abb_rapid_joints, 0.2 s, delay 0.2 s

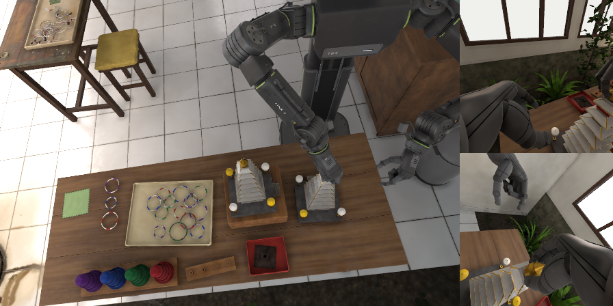R joints 129 31 -144 105 102 -20 24, 552 -119 1124, 0 -1 -100, 78 62 -1, 18, tips 13 24 105, 20 54 105, 5 55 105, -8 35 47, -18 34 43. L joints 68 45 -74 110 51 -48 86, 557 44 1114, 2 -64 -77, -100 -3 0, 28, tips 12 -11 104, 12 -67 105, 5 -36 62, -8 -34 55, -18 -33 50. Torso joints 844. Base. Camera 892 -304 2073, -41 -13 -90, -1 99 -14
T_ROB_R: MoveAbsJ [128.9,31.1,-144.5,104.6,102.3,-20.2,23.7], vmax, fine, tool0;
T_ROB_R: g_MoveTo 17.9;
T_ROB_R: Set_thumb [12.6,24.2,104.5];
T_ROB_R: Set_index [19.8,54.2,104.9];
T_ROB_R: Set_middle [4.9,55.1,104.8];
T_ROB_R: Set_ring [-8.5,34.6,47.5];
T_ROB_R: Set_little [-18.2,34.2,43.0];
T_ROB_L: MoveAbsJ [68.0,45.0,-73.9,109.9,50.7,-48.0,86.0], vmax, fine, tool0;
T_ROB_L: g_MoveTo 28.3;
T_ROB_L: Set_thumb [12.3,-11.0,104.1];
T_ROB_L: Set_index [12.5,-67.5,105.4];
T_ROB_L: Set_middle [5.4,-36.3,62.1];
T_ROB_L: Set_ring [-8.1,-34.1,55.2];
T_ROB_L: Set_little [-18.1,-33.0,50.0];
Set_torso [843.9];
Set_base [0.0,0.0,0.0];

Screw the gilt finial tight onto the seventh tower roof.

T_ROB_R: MoveAbsJ [123.7,26.7,-132.5,109.0,70.0,-57.3,99.4], vmax, fine, tool0;
T_ROB_R: g_MoveTo 2.9;
T_ROB_R: Set_thumb [13.2,36.3,101.2];
T_ROB_R: Set_index [18.9,48.3,103.9];
T_ROB_R: Set_middle [5.4,49.7,103.4];
T_ROB_R: Set_ring [-8.4,35.6,46.5];
T_ROB_R: Set_little [-18.2,35.2,43.0];
T_ROB_L: MoveAbsJ [68.0,45.1,-73.9,110.1,50.5,-48.1,86.1], vmax, fine, tool0;
T_ROB_L: Set_thumb [12.4,-11.0,104.1];
T_ROB_L: Set_index [12.5,-68.1,105.4];
T_ROB_L: Set_middle [5.4,-37.1,61.4];
T_ROB_L: Set_ring [-8.1,-34.0,54.7];
T_ROB_L: Set_little [-17.8,-32.6,49.8];
Set_base [-0.1,0.0,0.0];
